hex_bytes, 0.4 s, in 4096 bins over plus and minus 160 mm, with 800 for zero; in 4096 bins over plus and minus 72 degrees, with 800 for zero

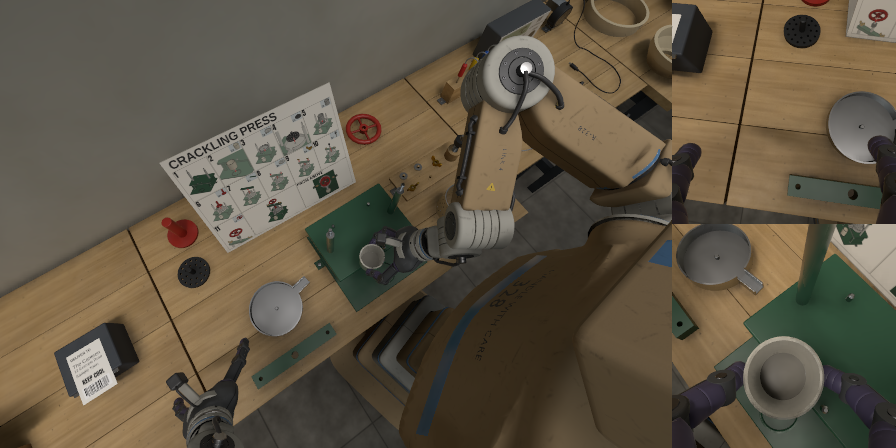R 93 701 171, -50 86 6, 14 1 99, 51, tips 0 -34 146, 0 33 146. L -222 652 -64, -34 87 36, 73 0 68, 126, tips 0 75 146, 0 -74 147. Base. Camera 855, 1 94 34, 100 -1 0

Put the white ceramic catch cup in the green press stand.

8047F4801800800800B758008008008008008007FB7F48018008008000008008008008008008007C0A3D6CF
